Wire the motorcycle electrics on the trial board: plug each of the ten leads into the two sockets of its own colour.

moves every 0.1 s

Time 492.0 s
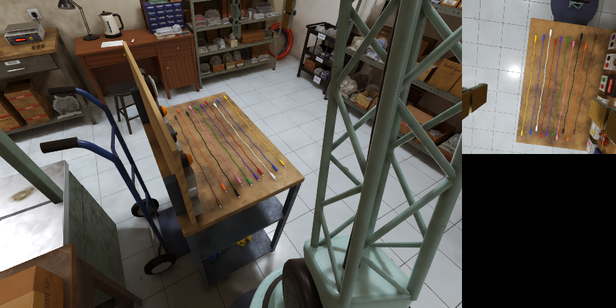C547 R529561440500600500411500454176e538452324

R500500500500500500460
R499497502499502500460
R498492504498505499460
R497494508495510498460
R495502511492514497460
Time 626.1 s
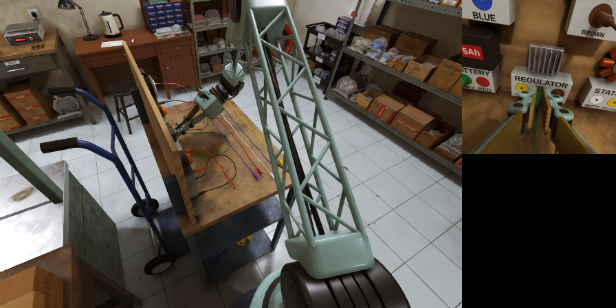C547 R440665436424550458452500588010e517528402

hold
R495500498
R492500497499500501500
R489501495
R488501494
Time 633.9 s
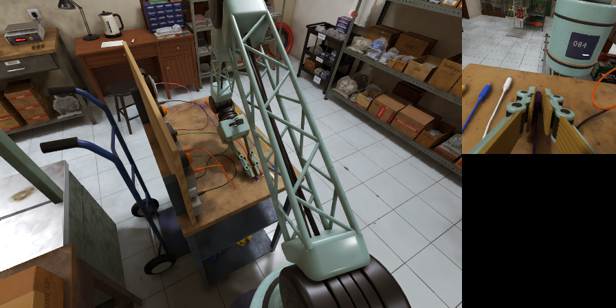C547 R526678388541549423412500453013e505531401

hold
R501501500
hold
hold
hold
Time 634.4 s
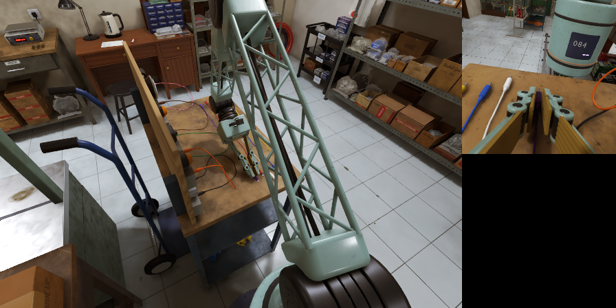C547 R526678388541549423412500453011e506530401

hold
hold
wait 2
R507490503501502500500
R514477507501505500500
R523465509500511501500
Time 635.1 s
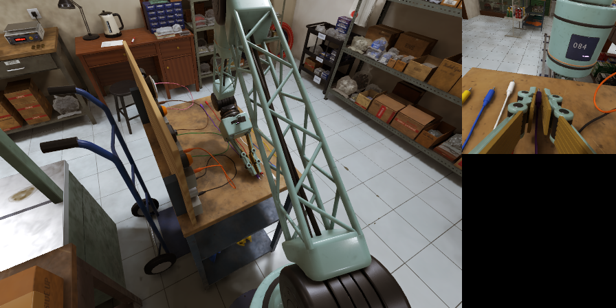C547 R529673389539550423411501455010e509527400

R529462508500517500500
R533466498499520500500
R530471485498521500500
R520477473498520500500
R510480467498520500500
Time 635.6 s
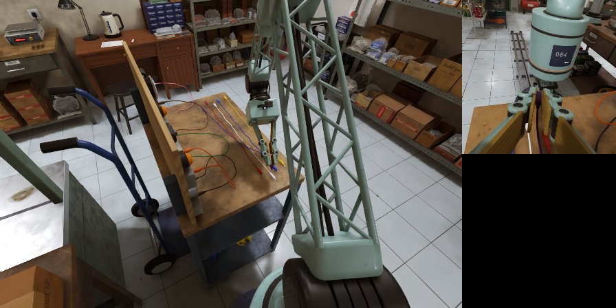C547 R543657385511551415401500487010e537513396

R499482465499520499500
R492485466499520500500
R483490469499520500500
R477495473499521501500
R472500477499521501500
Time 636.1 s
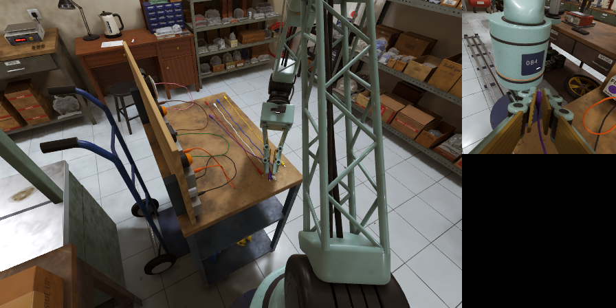C547 R538651368482550416402501522010e551502389

R470503479500522501500
R469505481500522500500
R469505481501522500500
R468507482501522501500
R467508481501522501500
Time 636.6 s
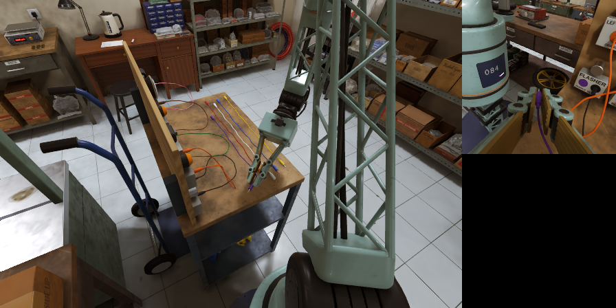C547 R524653359456550426415501552010e558498385

R466511482500521501500
R464512483501521500500
R462515487501521500500
R461517491501521500500
R462517498501519500500
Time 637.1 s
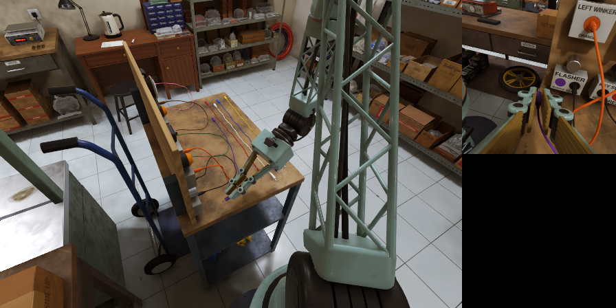C547 R503660350430550449442501581010e561500386

R466514503500515500500
R473510506501510500500
R481507507
R490503505
R496501502
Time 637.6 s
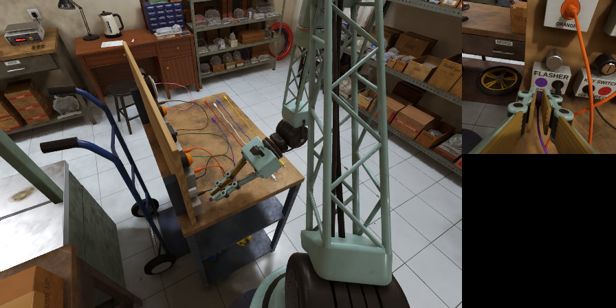C547 R491665352423550460454500589010e556504390

hold
hold
R496500499500502500500
R493500497500503500500
R491500496
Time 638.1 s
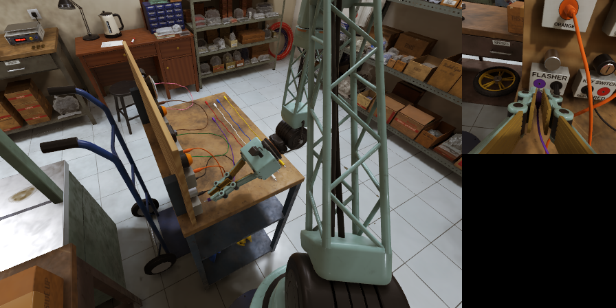C547 R489665352422550462456500590010e555505390

R492500496
R493500496
R494500497
R495500498
R495500498
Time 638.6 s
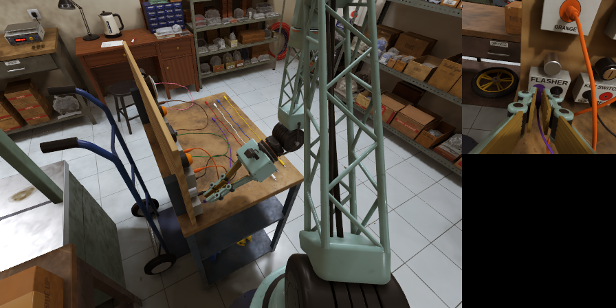C547 R486665350422551463457500590010e552505391

R496500498
R496500498499501501500
hold
R497500499
hold
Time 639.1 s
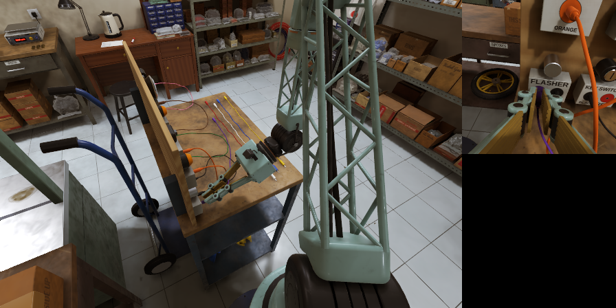C547 R485665350422550463457501590010e551505391

hold
R496500498
R493500497500500501500
R491500496
R489501495
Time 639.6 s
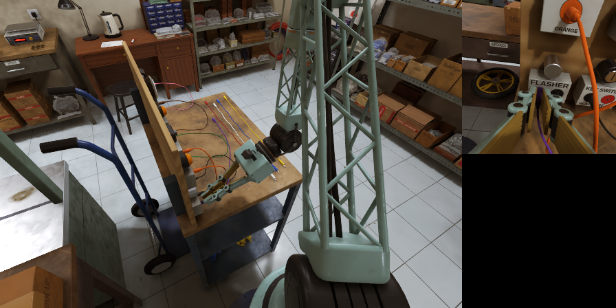C547 R483665349422551462457500590010e549505391

R490501495
hold
hold
R496500498
R498500499
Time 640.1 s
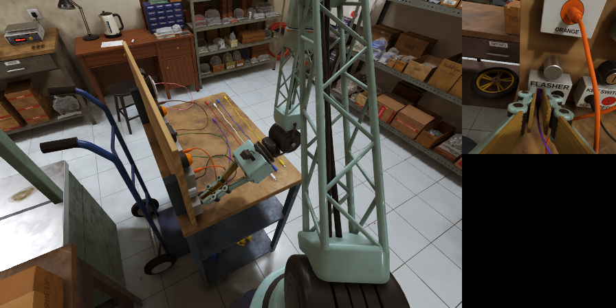C547 R483665349423551463457500590010e549505390

R500500500
R501499501
R501499501500500500500
hold
hold
